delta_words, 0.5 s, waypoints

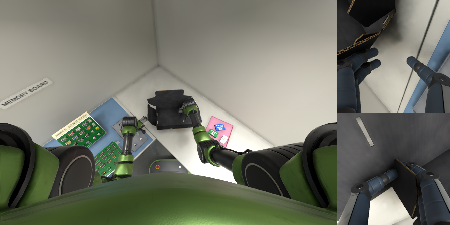R 112 922 470, -41 87 26, -88 -45 11, 0, tips 0 -1 140, 12 13 147, -12 11 147. L -192 879 359, 37 75 55, -52 66 -54, 49, tips 0 33 146, 12 -36 146, -12 -31 146. Base. Head 0 63. Camera 938, 0 89 45, 100 0 0

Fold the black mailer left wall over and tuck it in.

R left 1 down 9 near 1 tipaway 0 open 1t500504499i500484494m500487495 L right 32 up 3 near 17 tipnear 2 ccw 26 tipleft 1 open 17t500509500i500488500m500491500 B500500500 E501500
